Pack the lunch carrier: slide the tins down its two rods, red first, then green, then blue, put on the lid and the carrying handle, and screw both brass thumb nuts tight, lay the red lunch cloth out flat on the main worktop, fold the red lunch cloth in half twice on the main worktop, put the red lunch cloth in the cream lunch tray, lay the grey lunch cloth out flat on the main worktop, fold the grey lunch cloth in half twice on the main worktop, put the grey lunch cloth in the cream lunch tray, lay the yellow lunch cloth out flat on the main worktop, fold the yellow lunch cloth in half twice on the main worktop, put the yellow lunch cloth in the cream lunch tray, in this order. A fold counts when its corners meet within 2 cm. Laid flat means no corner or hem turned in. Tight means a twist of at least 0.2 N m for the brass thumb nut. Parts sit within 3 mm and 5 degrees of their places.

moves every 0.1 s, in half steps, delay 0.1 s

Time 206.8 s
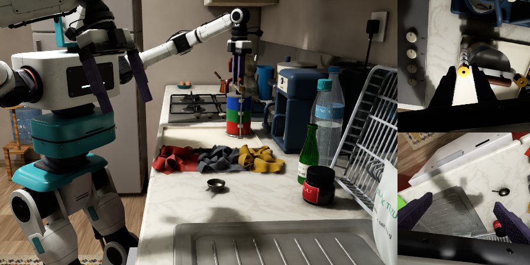C518 R461554451532593481550500587128e369511445 L540569622500600500537500407031e480530657

hold
hold
L500500500500460500500e497494500
L500500500500418500500
L500498500500404500500
L500500500500404500500e497496500
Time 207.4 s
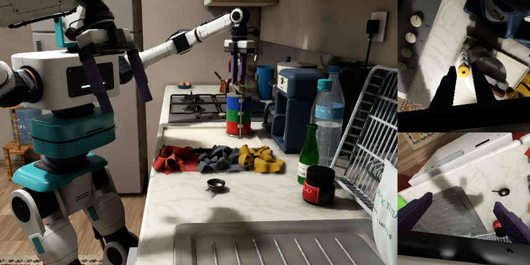C518 R461554451532593481550500587128e369511445 L540568622500600500569500428031e480529657

L500500500500404500500
L500498500500404500500
L500500500500404500500
L499502502500404500500e496492502
L499502502499404502500
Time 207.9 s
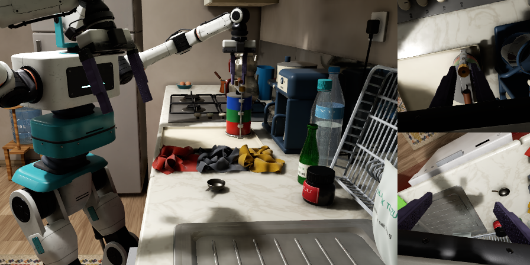C518 R461554451532593481550500587128e369511445 L540568622500600500599500511031e480529657

L500498500499404502500
L501500498500404500500
L501500498500404500500e498494499
L500500500500404500500
L500500500500404500500
